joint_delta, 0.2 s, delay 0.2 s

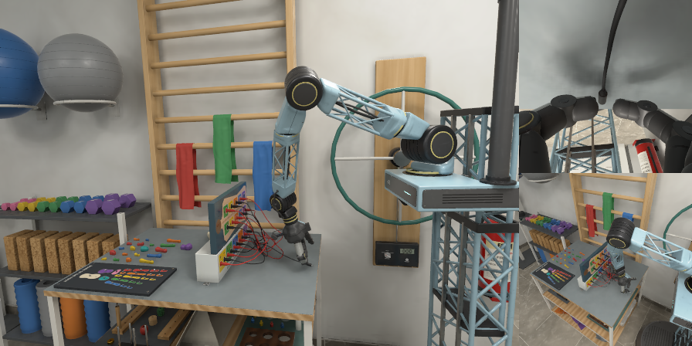R joints -19 62 -29 118 -136 -31 -130, 494 -91 831, -31 -8 -95, -6 -99 10, 15, tips 0 -20 158, 30 125 157, 0 19 160, -30 123 159. Torso joints 664. Camera 542 1211 1394, 10 -98 -15, -99 -10 -4

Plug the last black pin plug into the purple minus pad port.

R509525517487510520494500t500500500i500500500m500500500r500502498
